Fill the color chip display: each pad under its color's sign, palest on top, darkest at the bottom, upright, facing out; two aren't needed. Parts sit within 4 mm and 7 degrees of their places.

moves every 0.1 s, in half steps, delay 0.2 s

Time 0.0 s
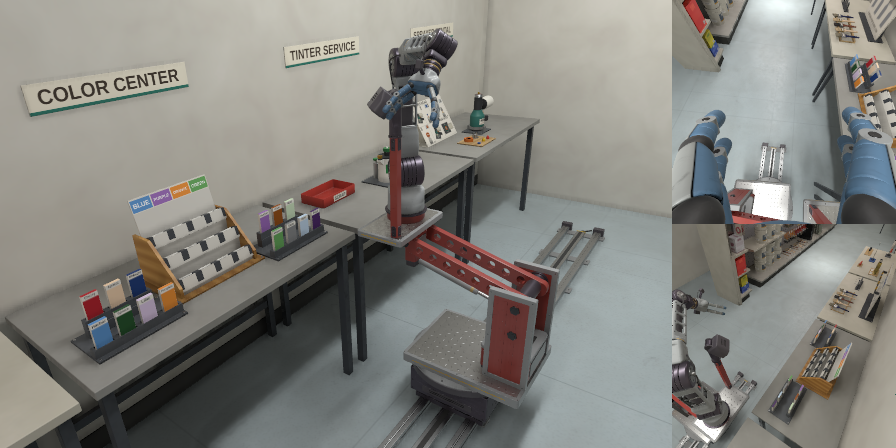C524 R555579611458570443415491552126t518426647i518574647m482574647r482426647e565556738

hold
B500503500
B500511500
B500523500
B500534500
B500544500
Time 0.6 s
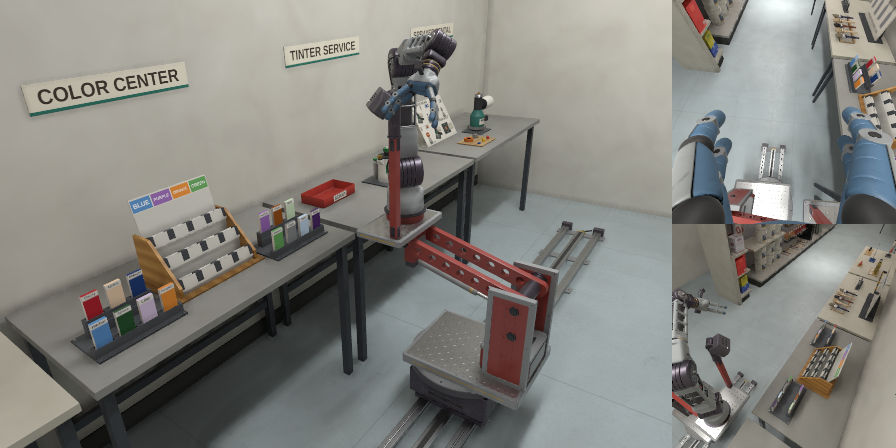C524 R553579609458570443415491552126t518426647i518574647m482574647r482426647e564556736

B500552500
B500559500
B500563500
B500566500
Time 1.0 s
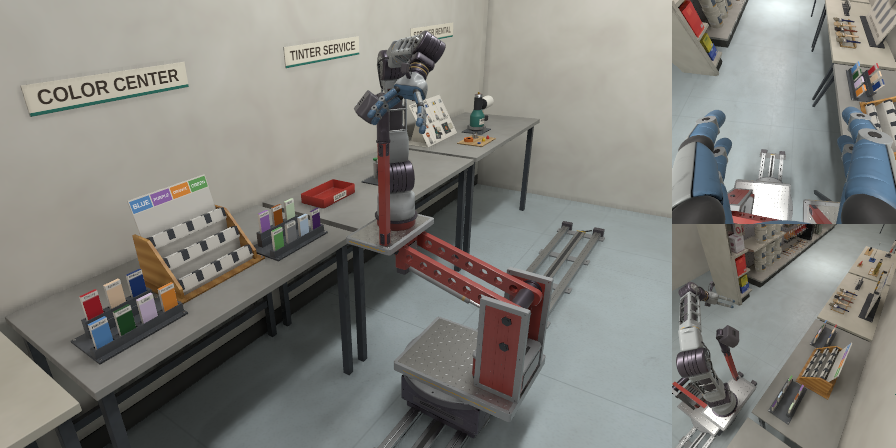C524 R541579593458570443415491552126t518426647i518574647m482574647r482426647e553556723

B500567500
B500566500
B500563500
B500558500
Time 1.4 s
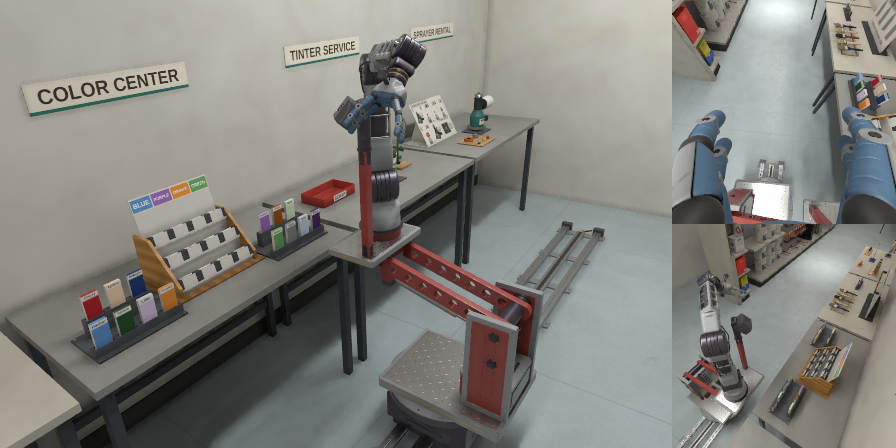C524 R522579568458570443415491552126t518426647i518574647m482574647r482426647e531556695

B500551499
B500542499
B500532500
B500521501
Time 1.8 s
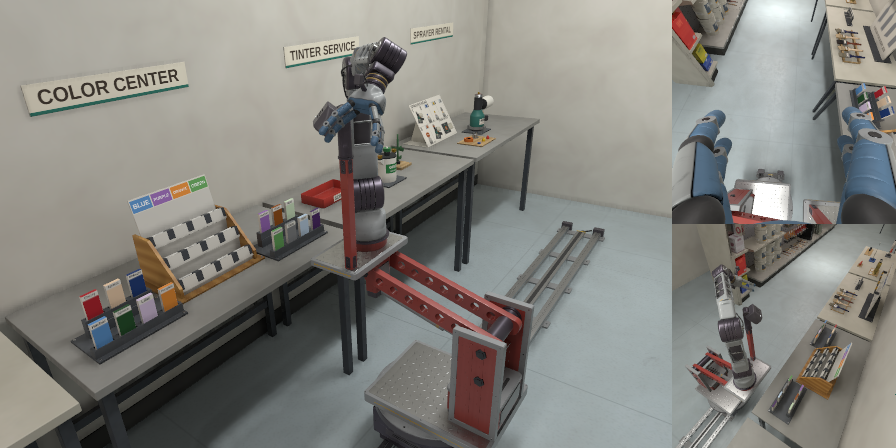C524 R507579550458570443415491552126t518426647i518574647m482574647r482426647e517556677

B500510500
B500503503
B500500510
B500499519
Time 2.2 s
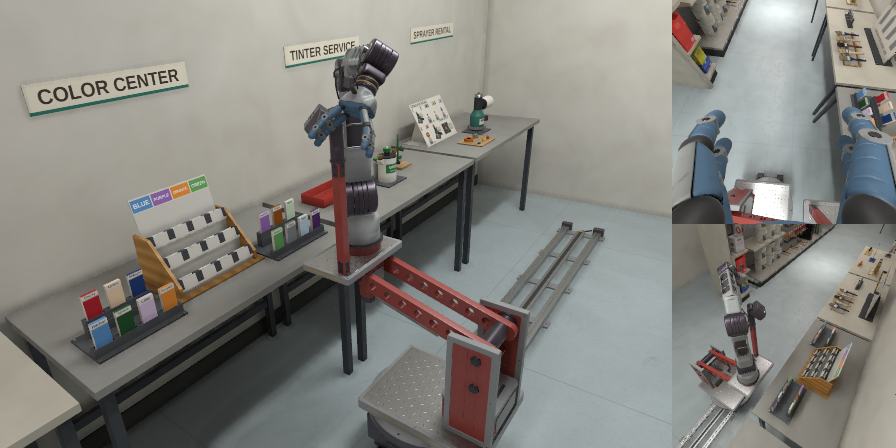C524 R504579546458570443415491552126t518426647i518574647m482574647r482426647e514556672

B500500528
B500500537
B500501545
B500500553
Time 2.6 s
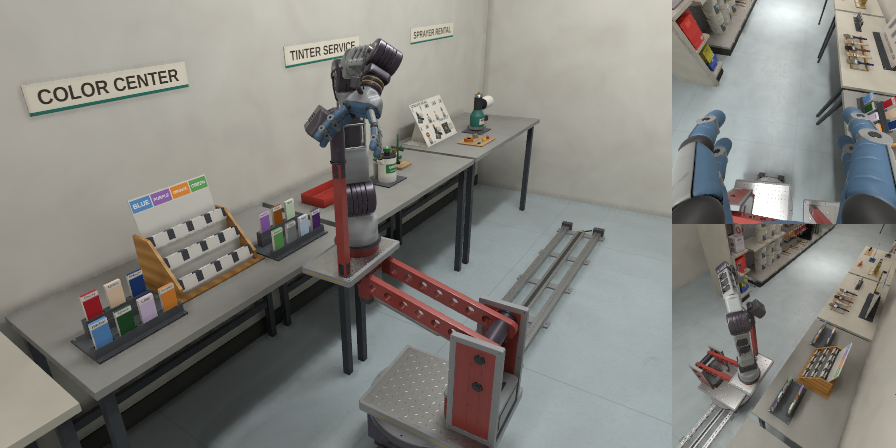C524 R510579540462570439411491545126t518426647i518574647m482574647r482426647e510556667

B500500560
B500500566
B500501571
B500500575
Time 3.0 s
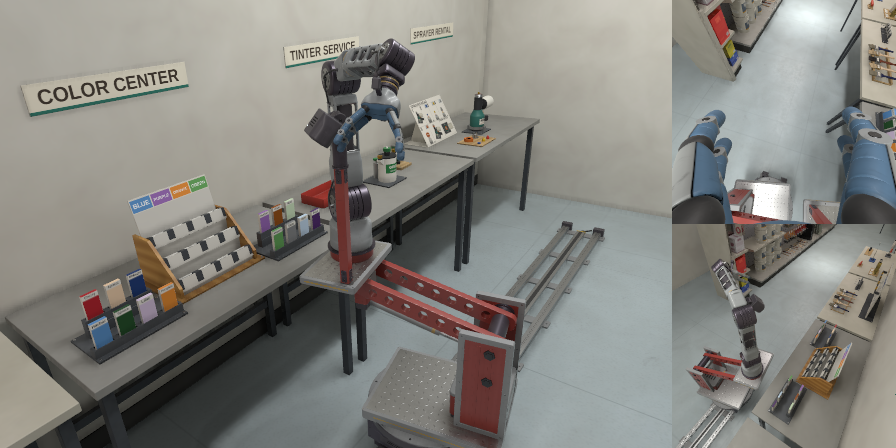C524 R525579530473570434405491529126t518426647i518574647m482574647r482426647e503556655

B500500579
B500500581
B500500583
B500500583
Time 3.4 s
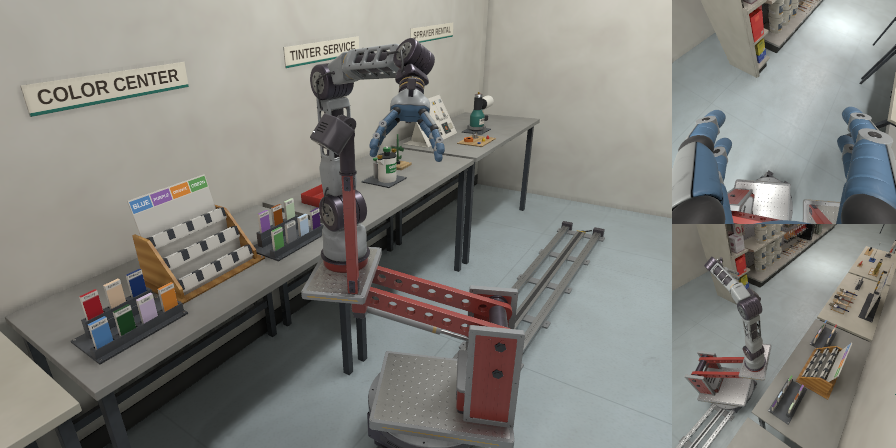C524 R544579522487570430401491509126t518426647i518574647m482574647r482426647e498556642

B500500582
B500500580
B500500578
B500500574
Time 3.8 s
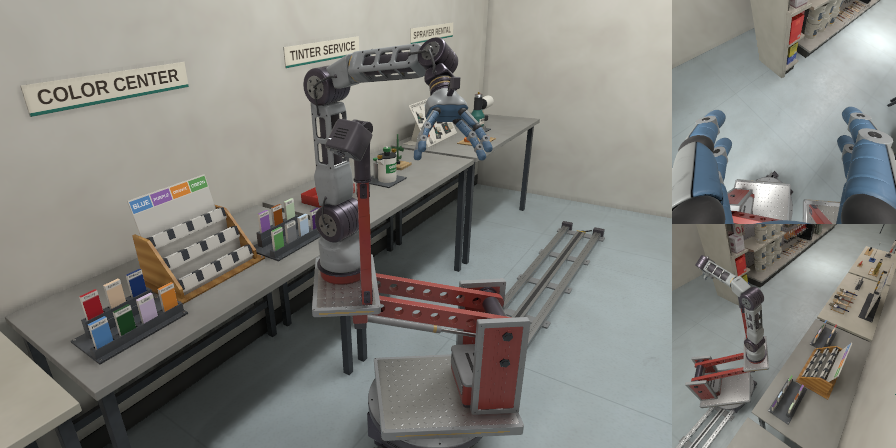C524 R569579517505570429402491485126t518426647i518574647m482574647r482426647e495556623

B500500569
B500500563
B500500557
B500500550
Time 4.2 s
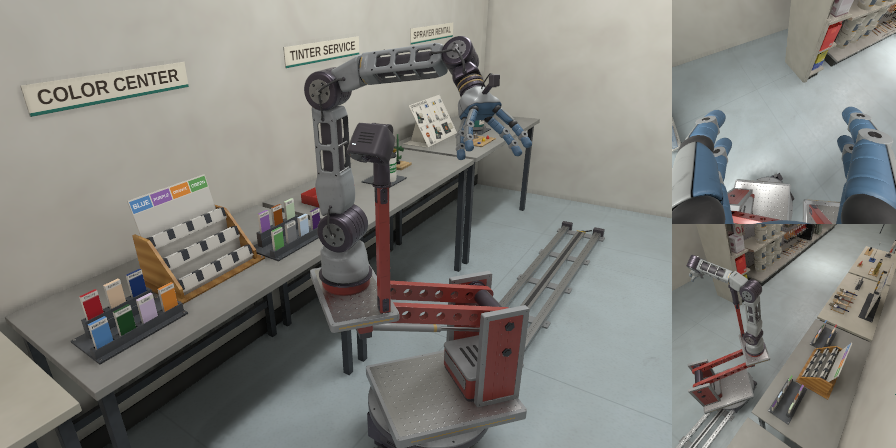C524 R594579519521570432408491462126t518426647i518574647m482574647r482426647e497556601

B500500542
B500500534
B500500525
B500500516
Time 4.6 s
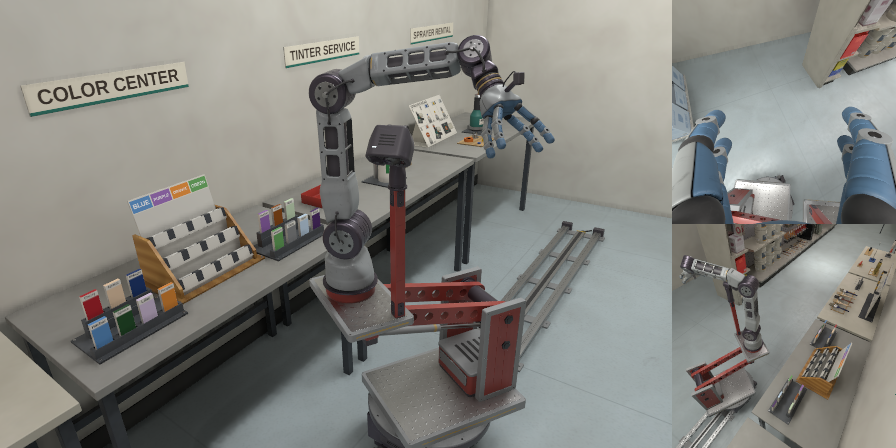C524 R607579522530570435414491450126t518426647i518574647m482574647r482426647e500556591

B500500507
hold
hold
R500502500
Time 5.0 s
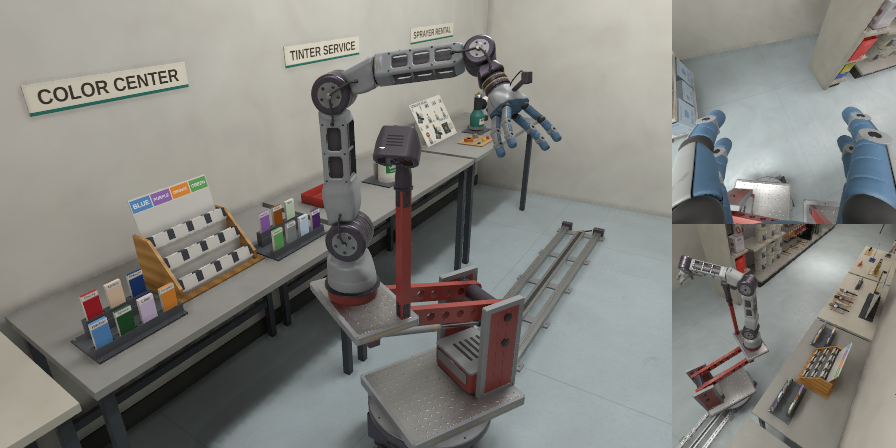C524 R610579523532570436415491447126t518426647i518574647m482574647r482426647e501556589

R500510500e500508498
R498520500e497520496
R498530498e497532494
R500540498e499538494
R500550500e497542494
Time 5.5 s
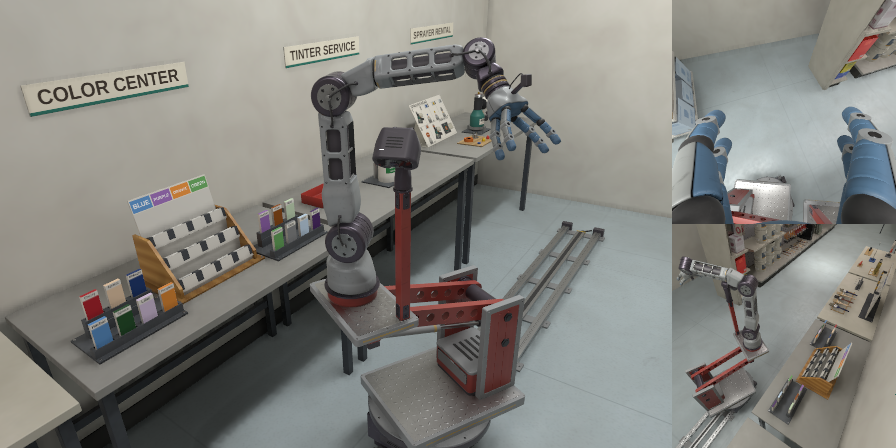C524 R609582523532570436415491447126t518426647i518574647m482574647r482426647e500560588

R500552500e497542494
R500546500e499542496
R502544500e499542496
R500540500e499542496
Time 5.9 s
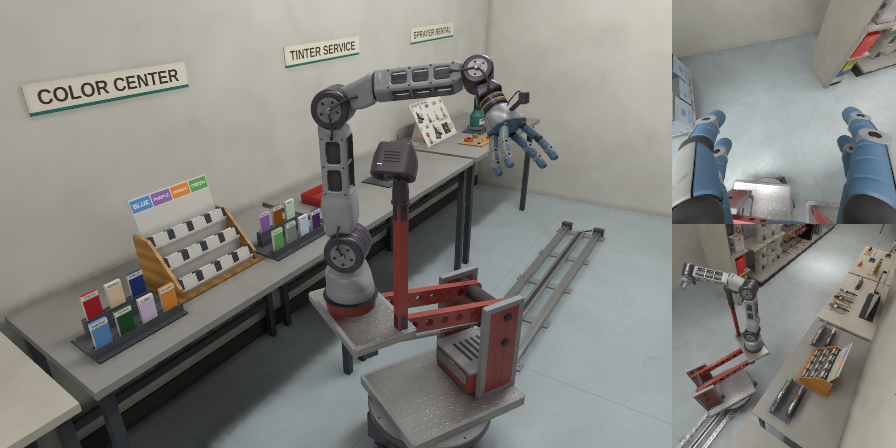C524 R609593523532570436415491447126t518426647i518574647m482574647r482426647e500569587

R500540500e500542498
R500540502e500542498
R500544502e500542498
R500540500e500542498
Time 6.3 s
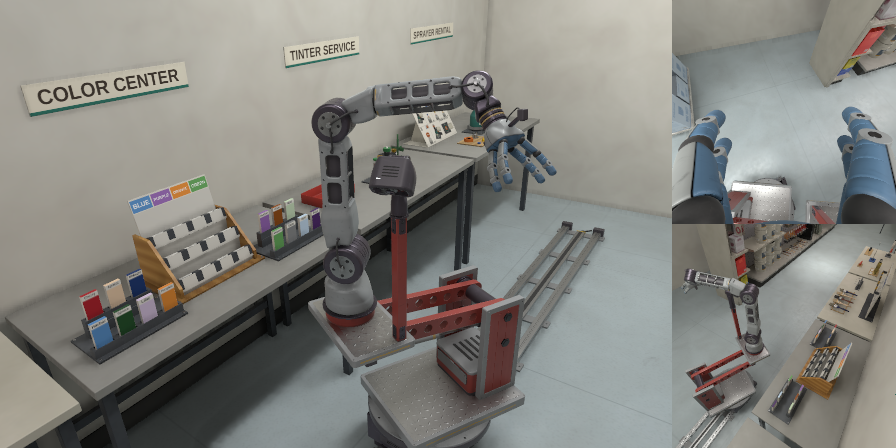C524 R610602523532570436415491447126t518426647i518574647m482574647r482426647e500578587

R500540500e502542500
R502542500e502542500
R502542500e502542500
R500542500e500542500
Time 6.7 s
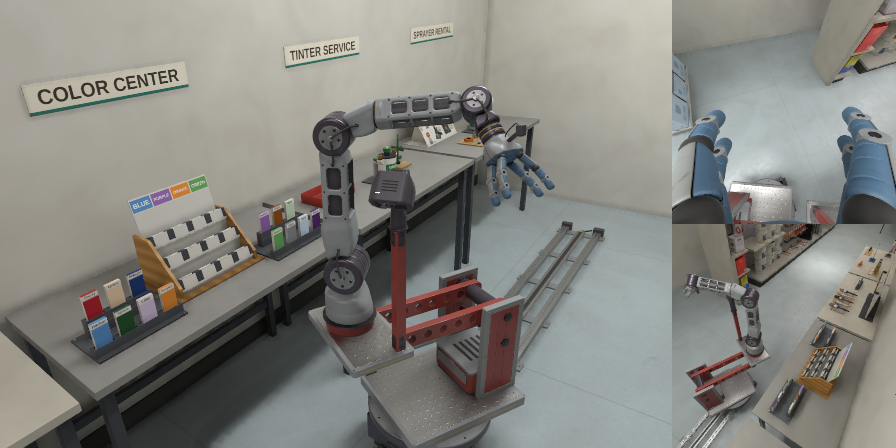C524 R610611523532570436415491447126t518426647i518574647m482574647r482426647e500587587

R500542500e500542502
R500540500e500542502
R500540502e500542502
R500540502e500542502
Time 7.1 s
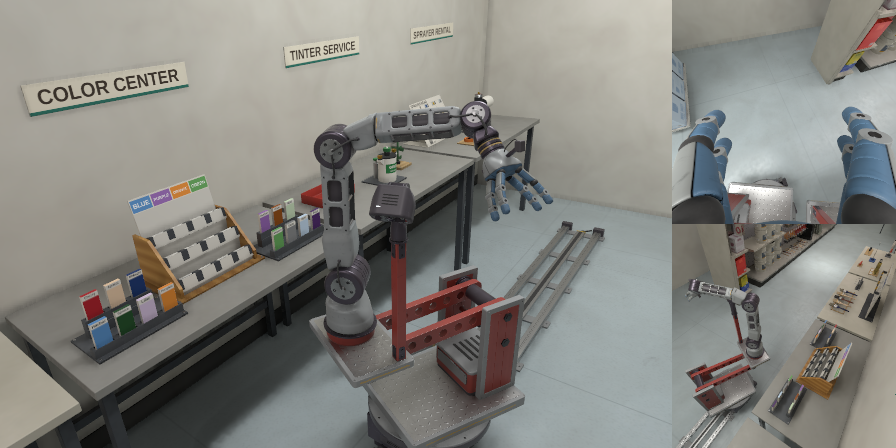C524 R610620523532570436415491447126t518426647i518574647m482574647r482426647e500596587

R500536500e503542504
R500526498e503540504
R498514498e502524502
hold
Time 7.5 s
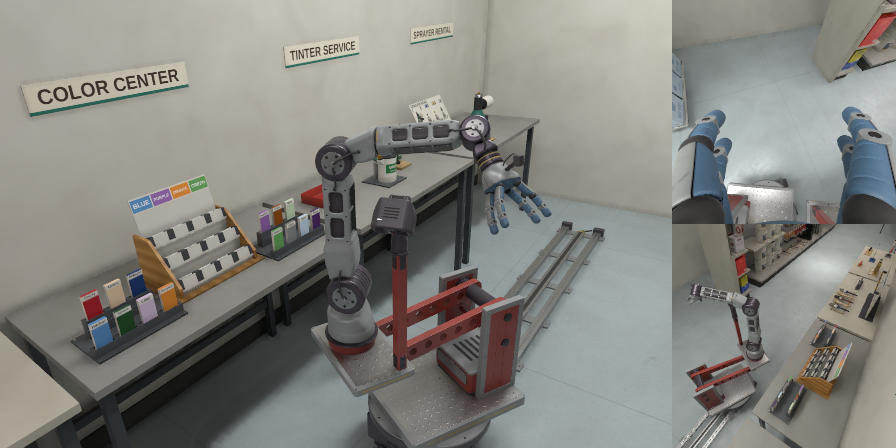C524 R610628523532570437415491447126t518426647i518574647m482574647r482426647e500605587

R500500500
hold
hold
R482506491500508500500t500501500i500499500m500499500r500501500
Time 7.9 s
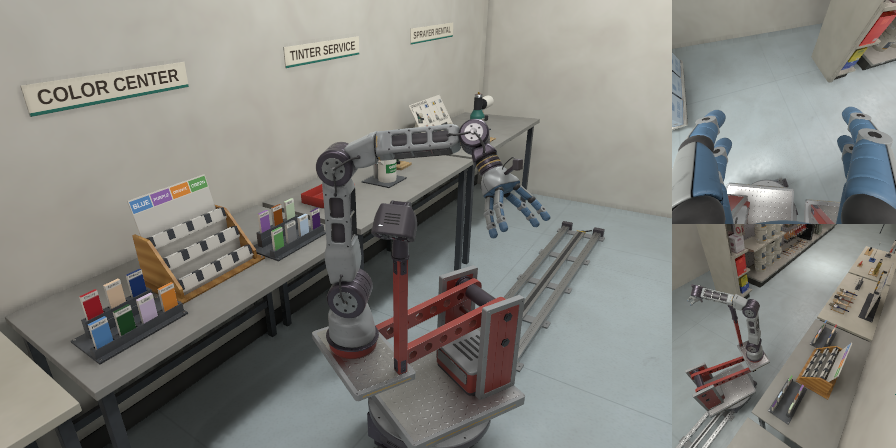C524 R610629523532570437415491447126t518426647i518574647m482574647r482426647e500606587

R462510478500516498500t500505500i500495500m500495500r500505500
R442514467502524498500t500508500i500492500m500492500r500508500
R428520462502530498500t500510500i500490500m500490500r500510500
R414520458499534496500t500510500i500490500m500490500r500510500
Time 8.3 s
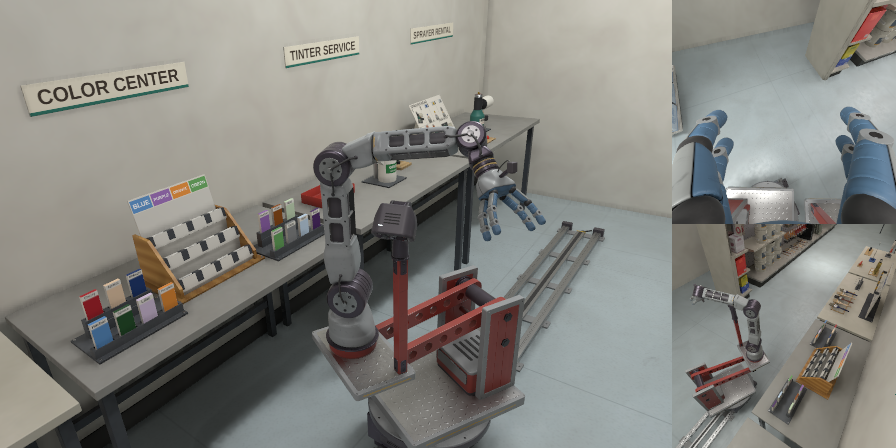C524 R602631519526570434410493456121t518431647i518568647m482568647r482432647e497606589

R405522457499534496500t500508500i500490500m500490500r500510500
R401522458502536498500t500506500i500490500m500490500r500510500
R402522460502536498500t500505500i500489500m500489500r500511500
R400522462502536498500t500506500i500489500m500489500r500511500
